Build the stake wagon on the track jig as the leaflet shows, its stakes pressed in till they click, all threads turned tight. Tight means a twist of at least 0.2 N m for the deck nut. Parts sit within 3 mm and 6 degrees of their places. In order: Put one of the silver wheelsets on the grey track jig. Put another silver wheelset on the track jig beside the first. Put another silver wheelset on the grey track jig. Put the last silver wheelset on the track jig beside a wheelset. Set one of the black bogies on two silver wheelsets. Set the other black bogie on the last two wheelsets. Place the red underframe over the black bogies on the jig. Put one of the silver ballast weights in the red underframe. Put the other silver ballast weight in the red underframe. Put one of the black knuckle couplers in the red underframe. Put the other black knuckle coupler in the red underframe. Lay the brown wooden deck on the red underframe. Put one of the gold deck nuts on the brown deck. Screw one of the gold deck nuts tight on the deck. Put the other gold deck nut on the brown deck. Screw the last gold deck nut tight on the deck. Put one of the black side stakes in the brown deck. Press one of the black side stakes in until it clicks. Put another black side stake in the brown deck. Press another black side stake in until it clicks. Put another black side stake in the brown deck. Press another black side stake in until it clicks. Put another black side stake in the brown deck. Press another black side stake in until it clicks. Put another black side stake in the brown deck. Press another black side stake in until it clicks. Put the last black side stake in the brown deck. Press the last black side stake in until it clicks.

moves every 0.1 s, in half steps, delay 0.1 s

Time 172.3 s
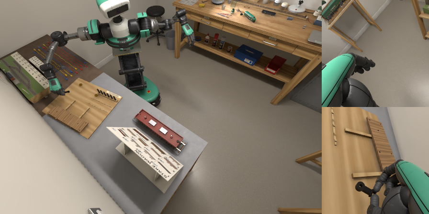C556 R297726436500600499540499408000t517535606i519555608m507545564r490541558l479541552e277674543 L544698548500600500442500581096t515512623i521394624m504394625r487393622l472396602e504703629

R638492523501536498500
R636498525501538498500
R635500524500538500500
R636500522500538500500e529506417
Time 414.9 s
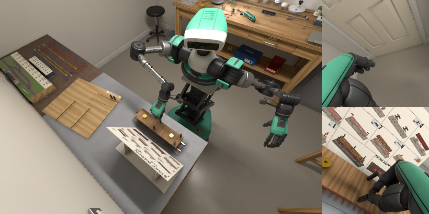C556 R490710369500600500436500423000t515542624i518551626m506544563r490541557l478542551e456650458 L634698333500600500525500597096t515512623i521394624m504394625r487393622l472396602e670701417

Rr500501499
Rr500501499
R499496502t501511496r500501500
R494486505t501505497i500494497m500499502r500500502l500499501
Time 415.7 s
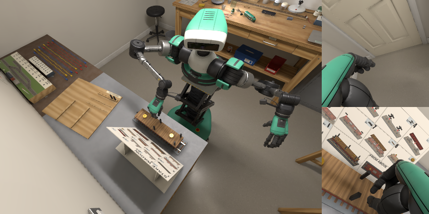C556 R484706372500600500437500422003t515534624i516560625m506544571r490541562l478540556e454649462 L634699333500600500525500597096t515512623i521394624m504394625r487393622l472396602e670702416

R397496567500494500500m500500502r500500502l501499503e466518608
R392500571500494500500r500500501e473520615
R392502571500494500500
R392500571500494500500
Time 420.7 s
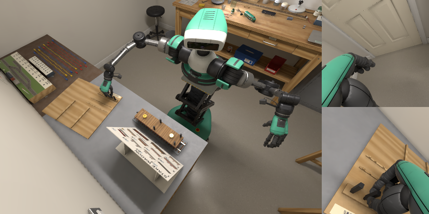C556 R390729432501600499453499412000t515535624i517554626m506544569r490540561l479539555e451671521 L633698333500600500525500597096t515512623i521394624m504394625r487393622l472396602e670702417

R522404479t502511497m500500497r500501497l500501498
R547428457500504500500
R575462435500506500500m500500497e495482487
R593490419501508498500m500501498r499501499l500501499e491482479
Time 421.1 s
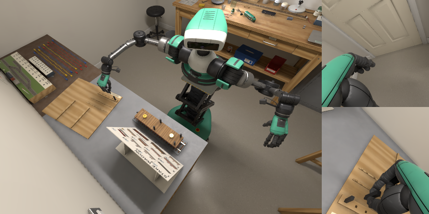C556 R394712428500600498451499413000t515535624i517554626m507544565r490541558l479540552e451669521 L634698333500600500525500597096t515512623i521394624m504394625r487393622l472396602e670702417

R601498412501510498500e486480468
R602502413501510498500e485484458
R601498412500510500500m500500499r500501499l500501499e484480450
R600498414500508500500e485476438
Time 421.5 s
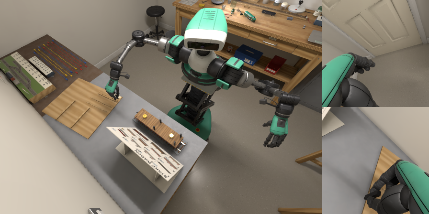C556 R413711412501600500446500416000t515536624i517554626m507545563r490542557l478541552e449665515 L634699333500600500525500597096t515512623i521394624m504394625r487393622l472396602e670702417

R601500415500508500500e486474426
R601498415498508499500
R601498412498510499500
R588504423498508499500
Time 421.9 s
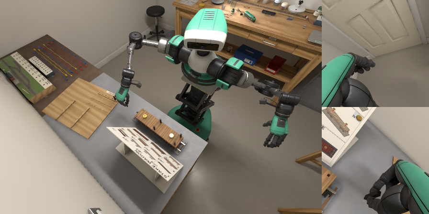C556 R433710395501600500441500419000t515536624i517554626m507545563r490542556l478542551e446660501 L634698333500600500525500597096t515512623i521394624m504394625r487393622l472396602e670702416

R570510439500506500500e501484425
R545514463500504500500e504488452
R520516485
R504514498
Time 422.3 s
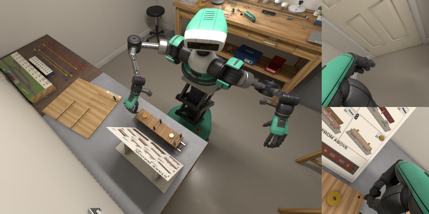C556 R448712382501600500437500422000t515536624i517554626m507545563r490542556l478542551e446657486 L634699333500600500525500597096t515512623i521394624m504394625r487393622l472396602e670702417

R499508502
hold
hold
hold
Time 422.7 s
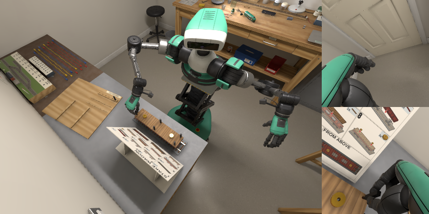C556 R449714382501600500437500422000t515536624i517554626m507545563r490542556l478542551e446657486 L634699333500600500525500597096t515512623i521394624m504394625r487393622l472396602e670702417

hold
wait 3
R498500499500504500500
R498502499500508500500
R497506498498512499500
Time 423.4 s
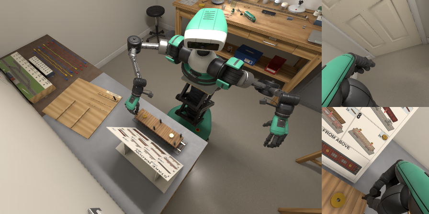C556 R448714382501600499436500423000t515536624i517554626m507545563r490542556l478542551e446657486 L634698333500600500525500597096t515512623i521394624m504394625r487393622l472396602e670702417

R497510498498514499500
R497512498t503511496r500501500
R498510499
hold
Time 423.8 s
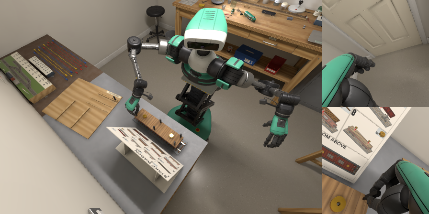C556 R448716382501600499431500428000t515536624i517554626m507545563r490543556l478542551e446658484 L634699333500600500525500597096t515512623i521394624m504394625r487393622l472396602e670702417

hold
hold
R502500501496496502500
R503500502495492504500
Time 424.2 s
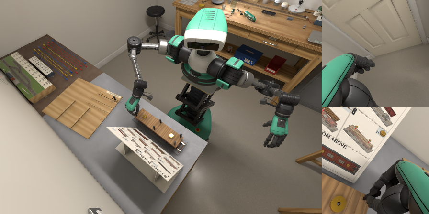C556 R448716382501600499431500428000t516536624i517555626m507545563r490543556l478542551e446658484 L634698333500600500525500597096t515512623i521394624m504394625r487393622l472396602e670702417

R503506502
R500508500
R500510500
R500508500
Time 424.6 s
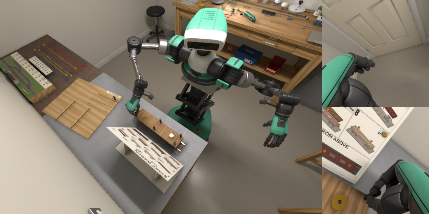C556 R448717382500600496433497426000t516536624i517555626m507545563r490543556l478542551e446659485 L634698333500600500525500597096t515512623i521394624m504394625r487393622l472396602e670702417

hold
hold
R499502502500496500500
R499496502497494500500
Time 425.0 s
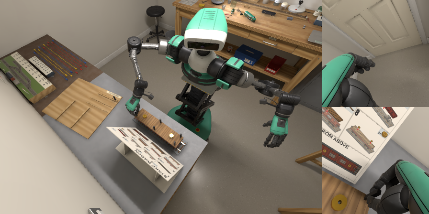C556 R448717382499600496433497426000t516536623i517555626m507545563r490543556l478542551e446659485 L634699333500600500525500597096t515512623i521394624m504394625r487393622l472396602e670702417

R499496502496494499500
R499496502496494499500
R499502502
R500506500
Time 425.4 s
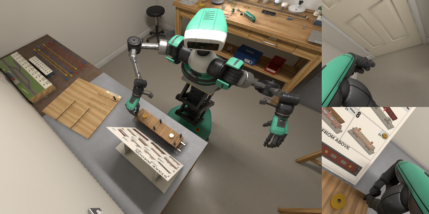C556 R448717382500600494437495423000t516536623i517555626m507545563r490543556l478542551e445660488 L633698333500600500525500597096t515512623i521394624m504394625r487393622l472396602e670702417

R500508500t501510497
R500506500
hold
hold
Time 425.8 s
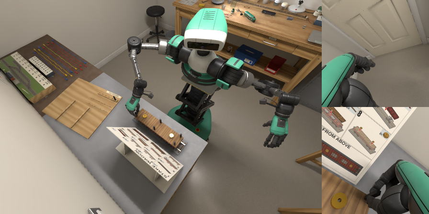C556 R448718382500600494437495423000t516536624i517555626m507545563r490543556l478542551e445660488 L634699333500600500525500597096t515512623i521394624m504394625r487393622l472396602e670702417

hold
Rt501505499i501494498
Rt500501500i500499500
Rt500499500i500501500
